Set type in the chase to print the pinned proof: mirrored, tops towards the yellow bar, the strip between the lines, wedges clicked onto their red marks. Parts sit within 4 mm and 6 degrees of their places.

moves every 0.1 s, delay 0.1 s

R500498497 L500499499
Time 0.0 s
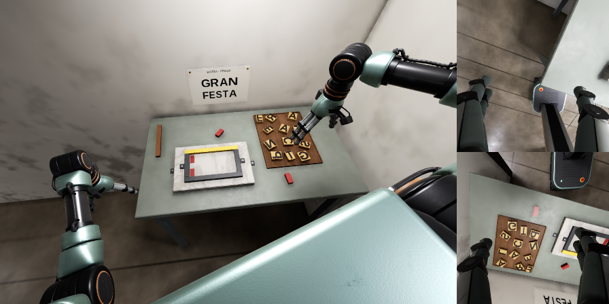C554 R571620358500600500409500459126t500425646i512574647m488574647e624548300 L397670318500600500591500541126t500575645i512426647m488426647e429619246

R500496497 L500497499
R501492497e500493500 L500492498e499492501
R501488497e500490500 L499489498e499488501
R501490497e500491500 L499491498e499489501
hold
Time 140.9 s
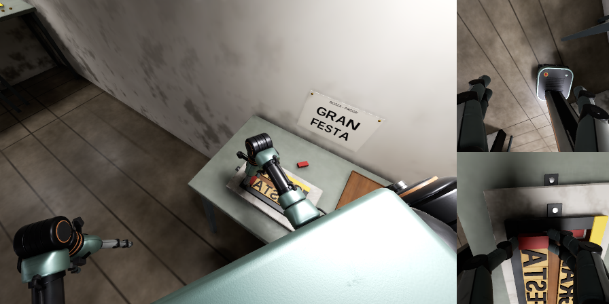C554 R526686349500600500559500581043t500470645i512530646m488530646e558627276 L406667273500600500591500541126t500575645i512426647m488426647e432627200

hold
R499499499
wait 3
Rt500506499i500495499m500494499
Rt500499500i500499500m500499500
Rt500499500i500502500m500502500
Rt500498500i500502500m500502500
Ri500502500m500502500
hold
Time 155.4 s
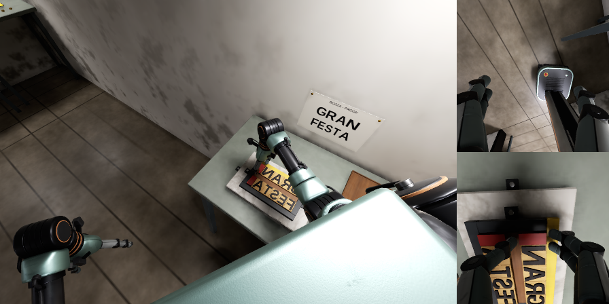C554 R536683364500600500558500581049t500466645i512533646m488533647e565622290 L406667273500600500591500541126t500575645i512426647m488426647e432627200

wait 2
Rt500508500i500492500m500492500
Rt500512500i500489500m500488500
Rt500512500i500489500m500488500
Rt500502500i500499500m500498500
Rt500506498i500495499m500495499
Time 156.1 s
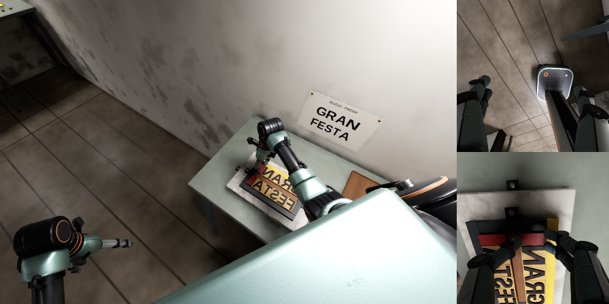C554 R536683364500600500558500581027t500478646i512522646m488522647e565622290 L406667273500600500591500541126t500575645i512426647m488426647e432627200

Rt500501500i500500501m500499500
Rt500506499i500496500m500495499
Rt500509497i500493498m500493498
Rt500500501i500499500m500499500
Rt500503499i500496499m500497499
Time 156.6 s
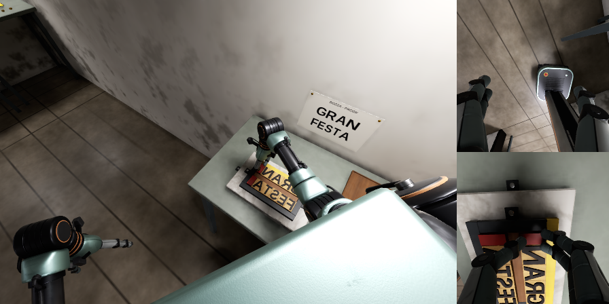C554 R536683364500600500558500581018t500483644i512519646m488517646e565622290 L406667273500600500591500541126t500575645i512426647m488426647e432627200

R500500499t500496502i500501501m500502501
R500502499t500497501m500502501
R500504499
R500504499
R501504499
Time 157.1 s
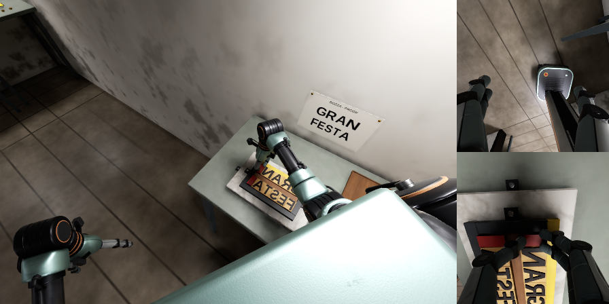C554 R536685365500600500558500582020t500481645i512518646m488518646e564622290 L406667273500600500591500541126t500575645i512426647m488426647e432627200

R501507499
R501509499
R500511499m500502501
R501511499t500499501
R501511499500500500500
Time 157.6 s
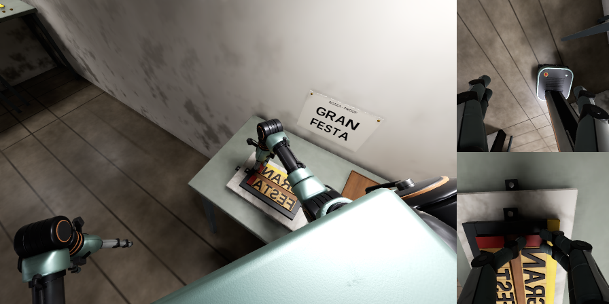C554 R536685366500600500558500582020t500481644i512518646m488518646e564622292 L406667273500600500591500541126t500575645i512426647m488426647e432627202

R501511499t500504499i500496499m500497500
Rt500508498i500493498m500494499
Rt500511496i500491497m500492498
R501504499t500508498i500496499m500495499
R501491498t500492502i500511502m500507502
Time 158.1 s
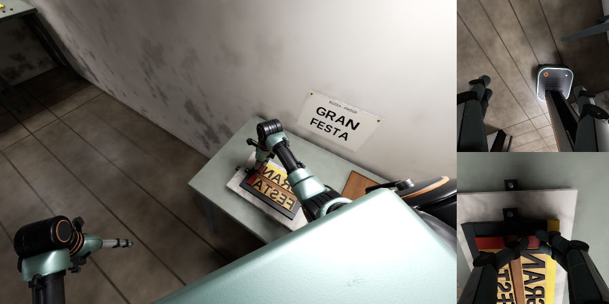C554 R536685366500600500558500582007t500489642i512511644m488515644e564622291 L406667273500600500591500541126t500575645i512426647m488426647e432627201

R500478497t500474504i500525503m500521503
R500469498t500471503i500527502m500524502
R499466496i500519500m500518500
R497464497
R495463498
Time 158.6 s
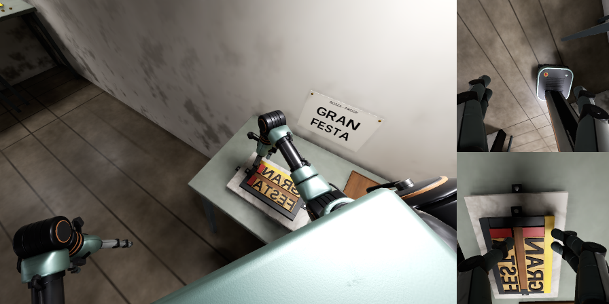C554 R535671364500600500558500582063t500459646i512539647m488539647e566622291 L406666273500600500591500541126t500575645i512426647m488426647e432627200

R493466498m500501500
R492470497
R493476497
R495483497
R498492498
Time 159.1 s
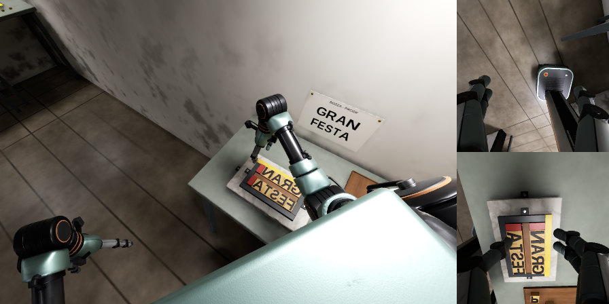C554 R532657363500600500558500582065t500458646i512540646m488540647e565621294 L406667273500600500591500541126t500575645i512426647m488426647e432627200

hold
R500499499
hold
hold
hold
hold
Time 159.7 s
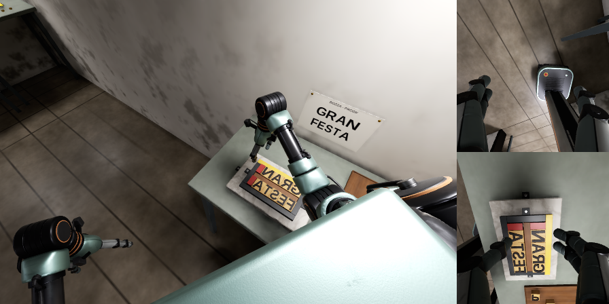C554 R532656363500600500558500582065t500458646i512540646m488540647e564621294 L406667273500600500591500541126t500575645i512426647m488426647e432627200

hold
R501500499
hold
hold
hold
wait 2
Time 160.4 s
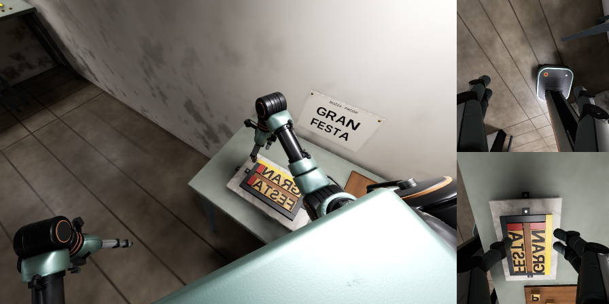C554 R532656363500600500558500582065t500458646i512540646m488540647e564621294 L406667273500600500591500541126t500575645i512426647m488426647e432627200

hold
hold
hold
hold
hold
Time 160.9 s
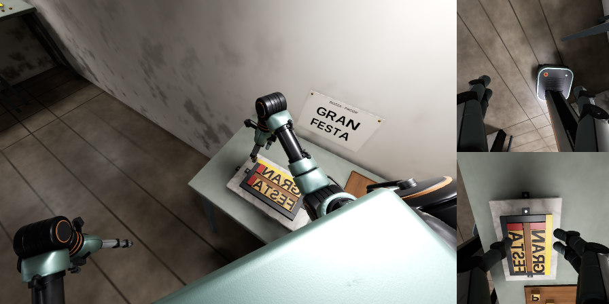C554 R532656363500600500558500582065t500458646i512540646m488540647e564621294 L406667273500600500591500541126t500575645i512426647m488426647e432627200

done
